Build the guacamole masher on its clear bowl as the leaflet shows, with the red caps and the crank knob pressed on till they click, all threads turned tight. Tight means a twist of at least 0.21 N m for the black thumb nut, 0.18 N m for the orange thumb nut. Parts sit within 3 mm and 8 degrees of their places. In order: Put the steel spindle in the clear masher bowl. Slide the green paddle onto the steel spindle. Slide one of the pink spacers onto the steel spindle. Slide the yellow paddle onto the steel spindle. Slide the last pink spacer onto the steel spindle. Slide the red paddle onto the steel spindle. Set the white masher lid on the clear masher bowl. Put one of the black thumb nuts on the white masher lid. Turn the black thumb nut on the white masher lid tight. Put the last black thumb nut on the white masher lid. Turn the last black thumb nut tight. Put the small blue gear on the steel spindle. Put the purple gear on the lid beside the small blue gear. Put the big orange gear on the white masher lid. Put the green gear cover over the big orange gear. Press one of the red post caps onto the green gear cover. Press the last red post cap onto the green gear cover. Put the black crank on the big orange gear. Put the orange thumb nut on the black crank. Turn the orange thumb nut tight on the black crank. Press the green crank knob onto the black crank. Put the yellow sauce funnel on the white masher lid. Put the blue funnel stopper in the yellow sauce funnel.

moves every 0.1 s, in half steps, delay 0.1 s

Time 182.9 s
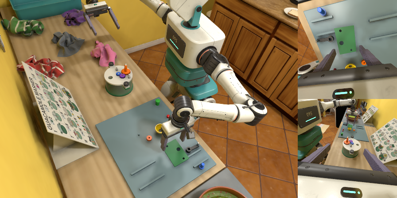C549 R451668519549543424416500446128e481645610 L538716371500600501413500452090e610665382

L505506491
hold
hold
L497500501
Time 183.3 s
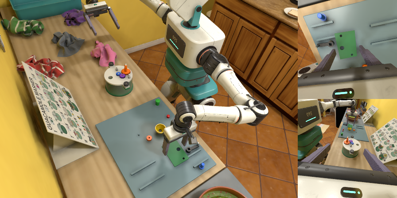C549 R451668519549543424416500446128e481645610 L540718368500600500413500452090e612666382

hold
L500504500502500496494
L500510500505500491500
L499516502507500486500
